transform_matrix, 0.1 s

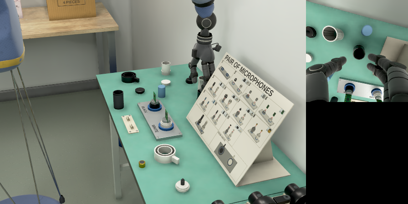R 837 -184 897, -3 1 -100, 8 -100 -1, 59, tips 0 -42 177, 15 40 178, -15 41 178. Base. Camera 138 -1417 1576, 32 82 -48, 93 -37 0
matrix: 0.996 0.079 -0.033 0.837 0.080 -0.997 0.009 -0.184 -0.032 -0.011 -0.999 0.897; gripper: 0.059; thumb: 0.000 -0.042 0.177; index: 0.015 0.040 0.178; middle: -0.015 0.041 0.178
base: 0.000 0.000 0.000

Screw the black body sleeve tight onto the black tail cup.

matrix: 0.934 0.357 -0.010 0.847 0.357 -0.934 0.007 -0.188 -0.007 -0.011 -1.000 0.890; gripper: 0.060; thumb: 0.000 -0.041 0.177
